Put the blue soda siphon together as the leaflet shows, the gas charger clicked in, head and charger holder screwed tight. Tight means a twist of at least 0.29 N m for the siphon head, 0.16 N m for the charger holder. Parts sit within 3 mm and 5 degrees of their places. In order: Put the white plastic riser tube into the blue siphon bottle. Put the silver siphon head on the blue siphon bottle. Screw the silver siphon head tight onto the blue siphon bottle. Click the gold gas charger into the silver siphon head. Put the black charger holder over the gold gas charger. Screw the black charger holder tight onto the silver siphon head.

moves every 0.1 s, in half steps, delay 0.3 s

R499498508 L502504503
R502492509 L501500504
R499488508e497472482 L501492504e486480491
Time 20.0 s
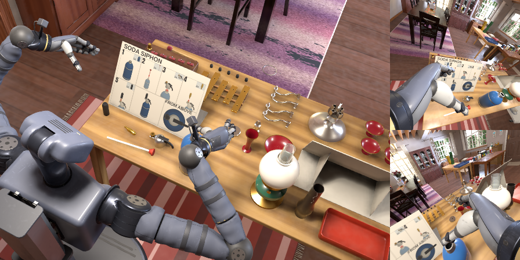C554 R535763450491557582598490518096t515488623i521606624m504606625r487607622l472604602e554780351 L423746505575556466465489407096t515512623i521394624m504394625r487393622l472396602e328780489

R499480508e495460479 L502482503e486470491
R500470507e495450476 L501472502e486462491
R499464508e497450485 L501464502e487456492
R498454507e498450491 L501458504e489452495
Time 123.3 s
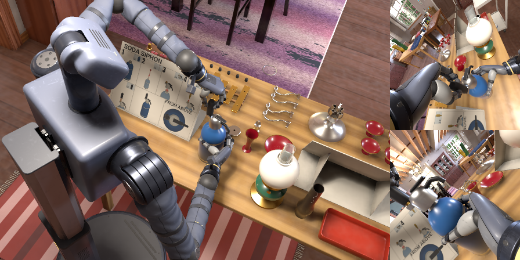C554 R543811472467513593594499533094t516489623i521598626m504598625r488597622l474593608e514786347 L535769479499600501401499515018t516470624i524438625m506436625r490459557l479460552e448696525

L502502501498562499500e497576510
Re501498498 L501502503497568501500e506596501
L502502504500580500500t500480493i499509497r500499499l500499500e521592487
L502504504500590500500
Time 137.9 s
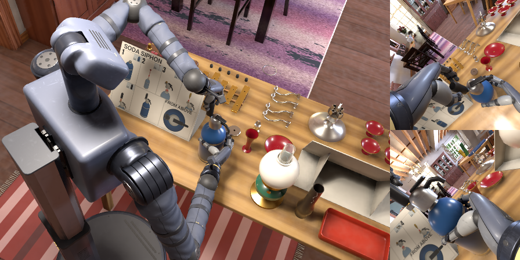C554 R544811472467513594594499533093t516489623i521597625m504597626r488596622l473593608e514786347 L536770479501600500452500412030t514476624i524430625m506430625r490460566l478461560e468699512

L502504501501396503500e542556451
L499506502499402502500
L498506503499440502500
L501504503502480501500
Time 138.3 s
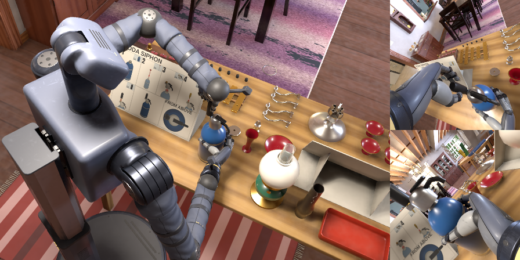C554 R544811472467513594594499533093t516489623i521597625m504597626r488596622l473593608e514785347 L537769479500600500528500404030t514476624i524430625m506430625r490460566l478461560e480706500

Rt495529504r500497500l501498501
hold
Lt501497500i500503500m500504500
L498502503498502499500t501489500i500511500m500512500
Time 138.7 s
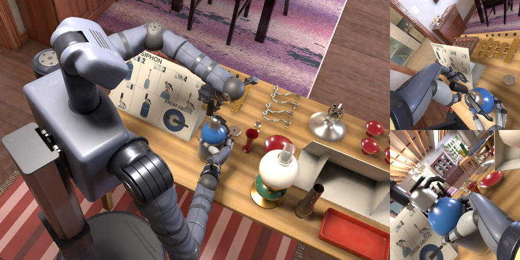C554 R544811472467513594594499533093t516489623i521597625m504597626r488596622l473592608e514786347 L536770479500600501553501415030t514476624i524430625m506430625r490460566l478461560e482710496

L498502503498504499500
L500504504500504500500t500495500i500505500m500500499
L501504503499506502500t501489496i498501498m499504496r500499499l501499498
L502504501499508502500t502476491i498507496m499510494r500500497l501500497
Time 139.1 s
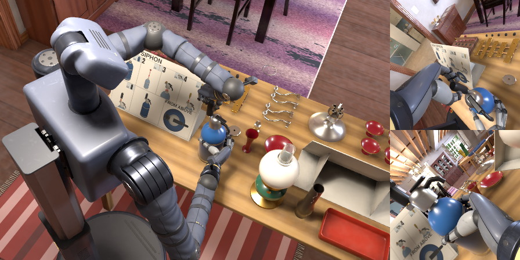C554 R544811472467513594594499533093t516489623i521597625m504597626r488597622l473592608e514785347 L536769480500600500551500414020t515472625i525437626m507436627r490460566l478461560e482710497

Rr500496500l500499500 L501504503500514500500t503473489i498510495m499513494
L501502503501548498500t501480493i499509497m500510496r500500497l501500497e487464518
L500502504500584500500t501478492i498511497m500513495r500500497e474442533
L498502503500600500500t501475491i498512497m500515495l501499497
